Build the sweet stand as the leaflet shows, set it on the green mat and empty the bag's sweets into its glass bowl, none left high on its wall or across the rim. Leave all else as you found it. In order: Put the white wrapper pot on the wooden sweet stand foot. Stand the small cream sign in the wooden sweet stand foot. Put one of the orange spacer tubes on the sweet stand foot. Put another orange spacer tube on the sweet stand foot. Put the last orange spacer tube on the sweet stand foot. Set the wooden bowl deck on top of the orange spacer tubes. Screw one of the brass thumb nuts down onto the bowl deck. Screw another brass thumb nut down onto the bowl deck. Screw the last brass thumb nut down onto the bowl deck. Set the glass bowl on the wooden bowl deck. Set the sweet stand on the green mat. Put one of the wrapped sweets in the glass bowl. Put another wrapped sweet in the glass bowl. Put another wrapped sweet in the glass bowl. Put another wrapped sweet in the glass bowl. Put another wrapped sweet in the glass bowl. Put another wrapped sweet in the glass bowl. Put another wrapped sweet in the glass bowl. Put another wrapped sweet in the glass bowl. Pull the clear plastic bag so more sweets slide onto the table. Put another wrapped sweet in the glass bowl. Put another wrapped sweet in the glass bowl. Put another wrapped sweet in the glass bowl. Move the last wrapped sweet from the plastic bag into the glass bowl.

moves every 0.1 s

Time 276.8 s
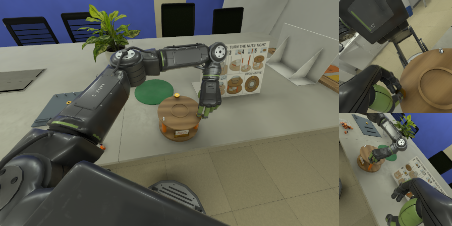C550 R607543300501600498436502577036t515521625i523572625m506573625r490540566l478539560e627532221 L531595331500600500510500600007t519462623i524440625m504440624r490458556l478458551e467548333 E520550

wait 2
Lt501472486r500499499
Lt500478490i497511496m501509495r500500501l500500501
Lt497497498i499500499m501499498r500500504l501502503
Lt496514502i500490501m502490501r500502508l501503505
Lt496518502i501488501m501488501r500501505l501502506
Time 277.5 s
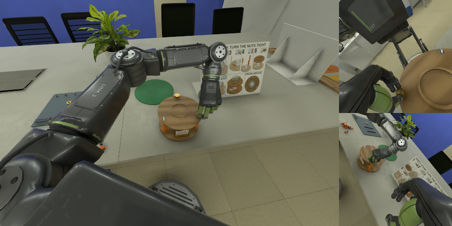C550 R607543300501600498436502577036t515521625i523572625m506573625r490540566l478539560e627532221 L531594331500600500510500600015t517465623i524436625m506435624r490459562l479461555e468548333 E520550

Lt496520502i500486501m501489502
Lt497516501i500494500m501495501r500500502l500500503
Lt499503500i499499500
L498499500500499500500t500498500m500501500r500500502
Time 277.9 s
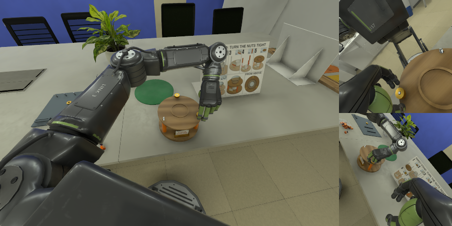C550 R607543300501600498436502577036t515521625i523572625m506573625r490540566l478539560e627532221 L531595331500600500509500600040t514482624i524427625m507427626r490459564l479461559e468548333 E520550

L498501500500490500500t501496500r500500502l500500501
L497504499500477500500
L496504500500469500500r500501501e470501506
L497502500500468500500e467499504
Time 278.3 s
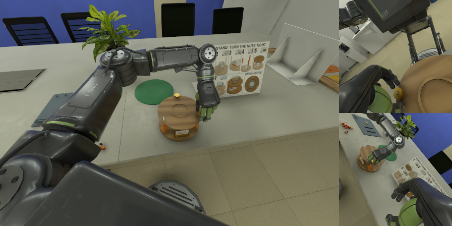C550 R607543300501600498436502577036t515521625i523572625m506573625r490540566l478539560e627532221 L530596331499600500475500597036t515479624i524428626m506428626r490460566l479461560e459548335 E520550

L499500499500479500500
L499499499500492499500
hold
hold
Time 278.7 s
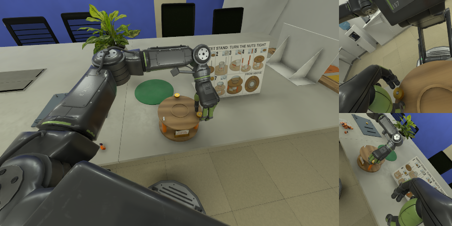C550 R608543300501600498436502577036t515521625i523572625m506573625r490540566l478539560e628532221 L530596331500600500463500593036t515479624i524428626m506428626r490460566l479461560e454548335 E520550

L498498500500499500500t500496500i500504500m500504500
L498496501t500495500i500505500m500506500
Lt500495500i500506500
L499498500501501500500t500495500i500506500m500506500
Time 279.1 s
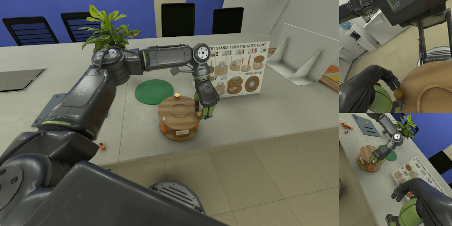C550 R607543300501600498436502577036t515521625i523572625m506573625r490540566l478539560e628532221 L530596331500600500462500592026t515474624i524432626m506433626r490460566l479461560e454548335 E520550

L499499499501507500500t500496500i500506500m500506500
L499499500500512500500t500495500i500501500m500501500
L498499501500514500500t500495500
L498500500500514500500t500493498i499507498m500506497
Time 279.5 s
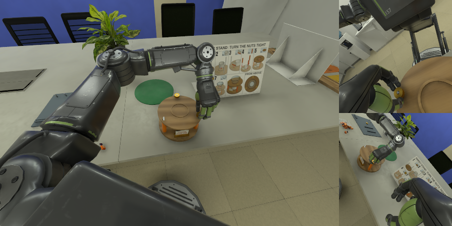C550 R607543300501600498436502577036t515521625i523572625m506573625r490540566l478539560e627532221 L530595332500600500478500598022t515470625i524433626m506434626r490460566l479461560e458548335 E520550

L498500499500509500500t501481493i498515495m500514494r500500498l501499498
Lt503469486i497522493m499520491r500500497
L498499500t503466484i497521492m499520491l501500497
Lr500500497l501500497
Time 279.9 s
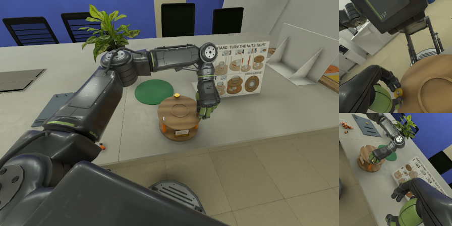C550 R607543300501600498436502577036t515521625i523572625m506573625r490540566l478539560e627532221 L530595332500600500483500599016t516468624i524436626m505437625r490460563l479461557e460549335 E520550

L498499500500501500500r500500497e504497500
L498501500500507500500t503471487r500500497l500500498e509497499
L498502501500514500500t504472486i497516494r500500497l500500498
L498503501500517500500m500518491l500500498
